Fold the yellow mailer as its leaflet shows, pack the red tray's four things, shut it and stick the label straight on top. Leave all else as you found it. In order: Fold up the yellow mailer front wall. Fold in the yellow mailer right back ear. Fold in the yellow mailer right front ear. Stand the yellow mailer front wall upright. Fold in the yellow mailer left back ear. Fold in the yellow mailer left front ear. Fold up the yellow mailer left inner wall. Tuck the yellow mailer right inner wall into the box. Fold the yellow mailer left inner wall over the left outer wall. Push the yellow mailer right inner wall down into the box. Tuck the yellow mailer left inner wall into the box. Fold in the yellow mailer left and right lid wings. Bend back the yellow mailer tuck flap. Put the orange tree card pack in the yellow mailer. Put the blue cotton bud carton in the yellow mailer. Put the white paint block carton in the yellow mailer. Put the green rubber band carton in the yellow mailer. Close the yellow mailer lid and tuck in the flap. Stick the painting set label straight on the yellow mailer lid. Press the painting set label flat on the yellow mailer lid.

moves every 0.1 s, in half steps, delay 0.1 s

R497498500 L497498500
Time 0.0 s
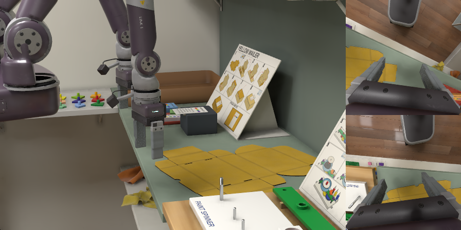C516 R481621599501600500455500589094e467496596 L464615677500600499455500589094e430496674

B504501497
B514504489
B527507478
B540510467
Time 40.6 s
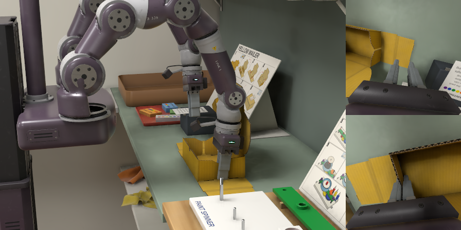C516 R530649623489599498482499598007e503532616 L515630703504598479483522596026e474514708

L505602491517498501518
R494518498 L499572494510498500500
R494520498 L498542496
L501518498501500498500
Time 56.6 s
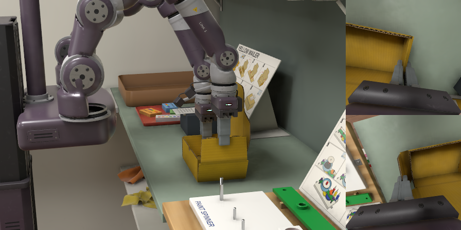C516 R530620616500600499483501598005e487511608 L521640672501600500482500598010e485524680

R499494517
hold
R505500491504500501500
R511494445516500503500
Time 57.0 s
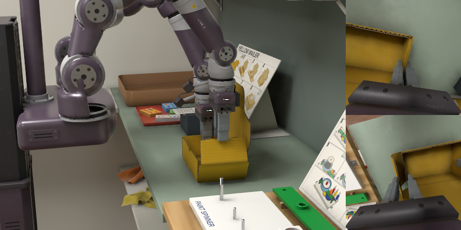C516 R529619620500600500483500599026e485510610 L521640672501600500482500598010e485524680

R519492394530500504500
R523510364537500505500
R523532367536500506500
R515530415522500505500
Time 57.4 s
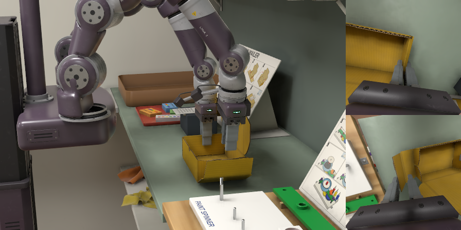C516 R533620598496598521483479596026e488511596 L521640672501600500482500598010e485524680

R505514465507500501500
hold
hold
hold
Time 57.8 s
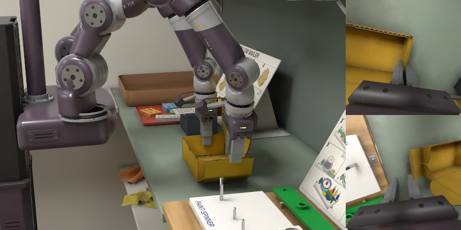C516 R534623590495596527483472595026e492517587 L521640671501600500482500598010e485524680

R502500501
hold
R503500503
hold
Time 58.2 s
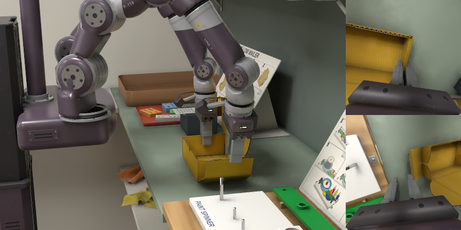C516 R534623590495596527483473595026e492517587 L521640671501600500482500598010e485524680

hold
hold
R497538513506500502500
R495578525512502502500
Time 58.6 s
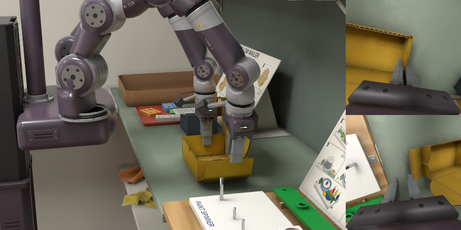C516 R535623591495596527483472595026e493517587 L521640671501600500482500598010e485524680

R494598529514502501500
R492590532516502503500
R492540542520500504500
R491494555523500503500 L499518502500500503500
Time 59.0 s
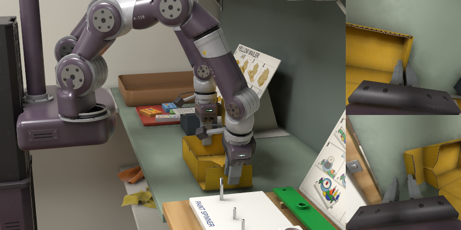C516 R533641597493592538485462591026e500528585 L521640671501600500482500598010e485524680

R492458561516502503500
R489458564
R489468571502500501500
R489482571
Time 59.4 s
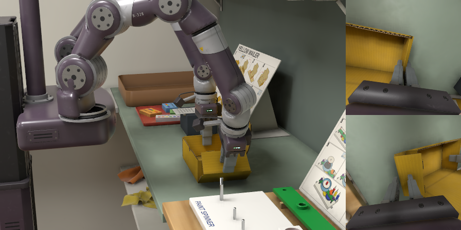C516 R531633609492589546486454587026e499526588 L521640671501600500482500598010e485524680

R493496553
R496508530500500500500
R498524519496500499500
R499532517488500498500
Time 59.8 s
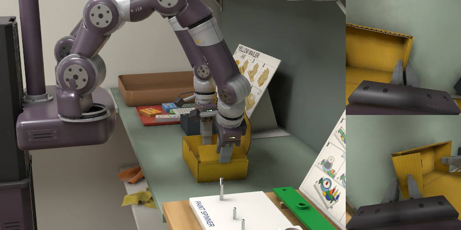C516 R530631617493589545486454588026e497523595 L521640671501600500482500598010e485525680

R498532519477500497500
R504500501504500501500 L503502503500500500500
hold
hold
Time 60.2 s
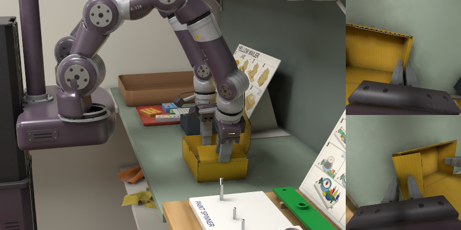C516 R530631618493591541485458590026e496521598 L522640672501600500482500598010e485525680

hold
L497502500
R496502502
hold
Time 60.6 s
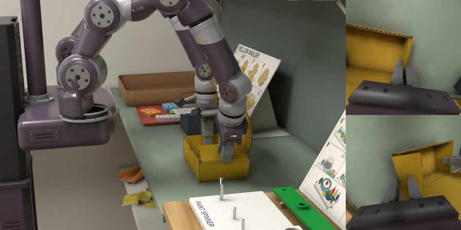C516 R531631618493590543485456589026e497522596 L522640672501600500482500598010e485524681

hold
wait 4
R503492464504498501500 L497510500
R509488425509498502500 L497518500
R517504403
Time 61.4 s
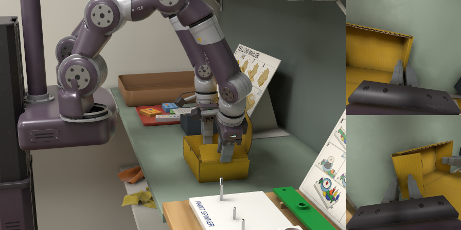C516 R531630615492589544485455588026e497522594 L522640672501600500482500598010e485524680

R517530406
R514556429
R507570459
R502558491
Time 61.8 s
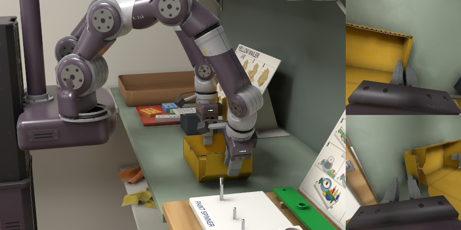C516 R534635598491588547485452586026e500529582 L522640672501600500482500598010e485525681

R497540510
R498518512498500499500
hold
R500500500
